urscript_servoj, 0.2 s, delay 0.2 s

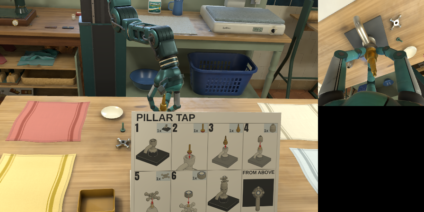R joints -21 31 71 3 -66 168, 579 179 149, -1 -10 -100, -86 -51 6, 29, tips 0 -23 152, 20 12 152, -19 11 152. Torso joints 818. Base. Camera 1394 -32 716, -81 19 -55, 19 98 7
servoj([-0.3595, 0.5479, 1.2439, 0.0501, -1.1510, 2.9262])
rq_move(205)
set_thumb([0.000, -0.023, 0.152])
set_index([0.020, 0.012, 0.152])
set_middle([-0.019, 0.011, 0.152])
set_torso([0.818])
set_base([0.000, 0.000, 0.0000])

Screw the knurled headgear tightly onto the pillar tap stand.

servoj([-0.2799, 0.5658, 1.2084, 0.4277, -1.2689, 2.3349])
rq_move(197)
set_thumb([0.000, -0.025, 0.152])
set_index([0.021, 0.013, 0.152])
set_middle([-0.022, 0.012, 0.152])
set_base([0.000, 0.000, -0.0001])
